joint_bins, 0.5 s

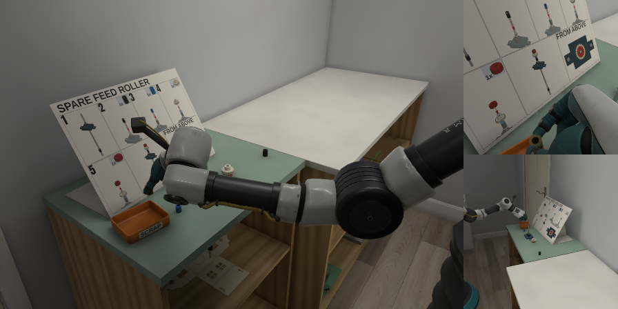R joints 40 2 57 -37 -63 105, 679 -347 96, 58 4 -81, 7 -100 0, 3, tips 15 33 124, 16 58 125, 7 45 63, -10 42 56, -22 42 51. Torso joints 360. Base. Camera 376 288 524, 15 -88 -46, -99 -17 -1

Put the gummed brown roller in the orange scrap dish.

153 116 62 105 156 154 0 128 128 128 128 128 128 128 128 128 128 128 128 128 128 128 128 128 128 128
